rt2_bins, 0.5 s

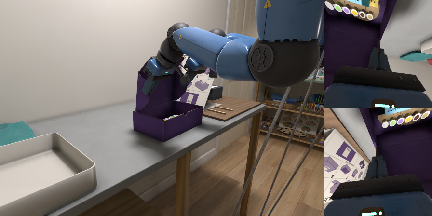R 489 -111 171, 61 -2 -79, 4 100 0, 6. L 490 111 172, 62 2 -79, -3 100 0, 6. Base. Camera -21 600 311, 64 -71 -28, -74 -67 0

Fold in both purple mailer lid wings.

0 106 127 104 128 54 127 254 106 128 104 128 55 130 254 128 128 128
